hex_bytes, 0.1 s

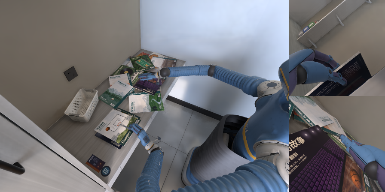R 39 895 964, -17 98 11, -84 -20 50, 31, tips 62 120 84, 27 161 111, 4 172 118, -19 162 112. L -90 854 471, -74 24 63, 18 97 -17, 6, tips 15 -40 145, 22 -60 142, 6 -60 142, -11 -58 138. Camera 1643, -1 74 67, 100 1 0

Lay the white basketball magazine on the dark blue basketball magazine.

801800800800800800BC8800800800800800800800800800800800800800800800800800800FFF7F38C282780D7738338007BF81A8007D980D
